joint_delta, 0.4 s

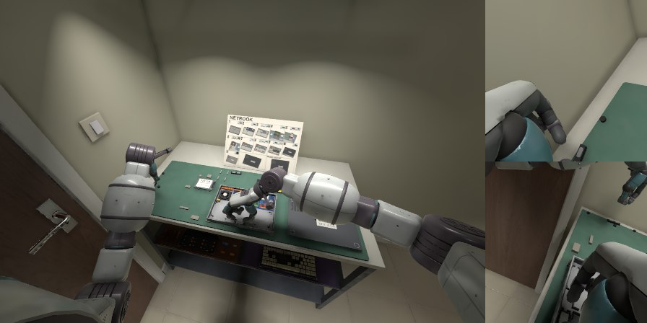R joints 70 27 -85 96 88 -53 -26, 520 122 44, -20 1 -98, 2 100 1, 16, tips 24 33 133, 26 84 136, 9 54 93. L joints 23 22 16 104 -7 -92 43, 620 577 108, 6 2 -100, -49 -87 -4, 12, tips 24 -34 133, 26 -78 134, 9 -54 92. Torso joints 553. Base. Head 13 41. Camera 131 19 721, 74 17 -65, 22 -98 0

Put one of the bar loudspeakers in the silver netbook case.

R499500500500500500500501t500500500i500500500m500500500 L549444509407329438706496t500496499i500504499m500500500 B500500500 E500500
